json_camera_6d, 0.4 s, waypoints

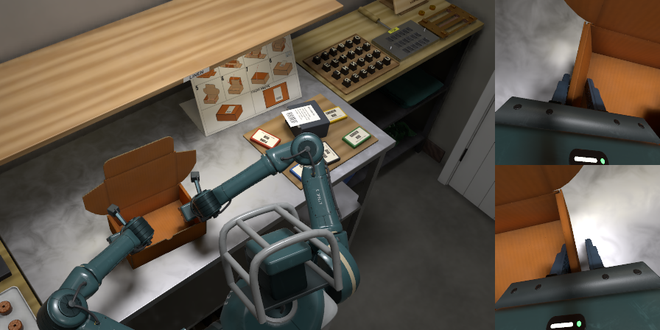R -165 132 1658, -28 14 95, 85 -42 31, 30. L -355 218 1559, -39 24 89, 82 -36 46, 30. Base. Camera 1377, 7 -65 -75
{"right": {"position": [-0.165, 0.132, 1.658], "rotation": [-0.445, -0.896, 0.001, 0.851, -0.422, 0.312], "gripper": 0.030}, "left": {"position": [-0.355, 0.218, 1.559], "rotation": [-0.426, -0.903, 0.059, 0.817, -0.355, 0.455], "gripper": 0.030}, "base": [0.000, 0.000, 0.000]}

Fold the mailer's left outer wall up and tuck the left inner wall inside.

{"right": {"position": [-0.164, 0.139, 1.664], "rotation": [-0.444, -0.896, -0.006, 0.854, -0.426, 0.298], "gripper": 0.030}, "left": {"position": [-0.361, 0.219, 1.557], "rotation": [-0.389, -0.921, 0.021, 0.805, -0.329, 0.493], "gripper": 0.030}, "base": [0.000, 0.000, 0.000]}
